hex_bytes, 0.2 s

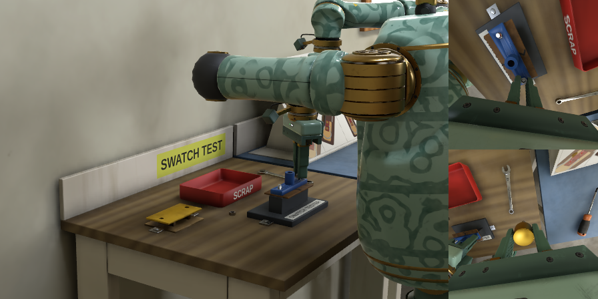R 248 326 1799, -1 100 0, 56 1 83, 37. L 174 445 1589, 1 100 1, -29 0 96, 12. Base. Camera 1387, 0 24 97, 100 -1 0

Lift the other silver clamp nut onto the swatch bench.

800800800800800800B587FD8067F97FA8052F1FFF800800800
